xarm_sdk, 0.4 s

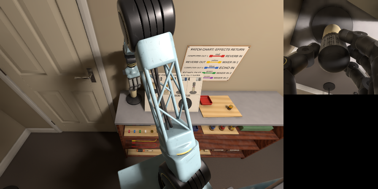R 705 0 999, 0 -1 -100, -100 -7 0, 45, tips 0 -30 175, 30 21 176, 0 38 178, -30 21 177. Camera 17 176 1623, 65 -24 -72, -34 -94 0
arm.set_servo_cartesian([705.2, 0.0, 998.9, 179.9, -0.3, -86.1])
arm.set_gripper_position(250)
arm.move_thumb(0.0, -29.6, 175.4)
arm.move_index(30.3, 20.6, 176.2)
arm.move_middle(0.0, 38.4, 178.3)
arm.move_ring(-30.3, 21.1, 176.5)

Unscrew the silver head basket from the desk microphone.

arm.set_servo_cartesian([703.3, 0.0, 1008.4, 180.1, -0.3, -86.1])
arm.set_gripper_position(166)
arm.move_thumb(0.0, -4.3, 166.5)
arm.move_index(30.3, 13.2, 174.3)
arm.move_middle(0.0, 19.5, 174.3)
arm.move_ring(-30.3, 12.9, 174.7)
